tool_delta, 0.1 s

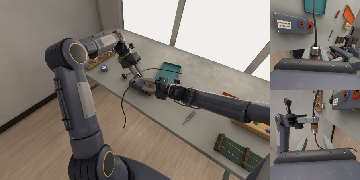R 49 476 460, -87 15 47, 14 99 -7, 55. L 23 484 542, 53 79 -29, 70 -61 -38, 30. Camera 656, 0 75 66, 100 0 0

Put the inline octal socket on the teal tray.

R482499452500500500500 L513506505504504490470
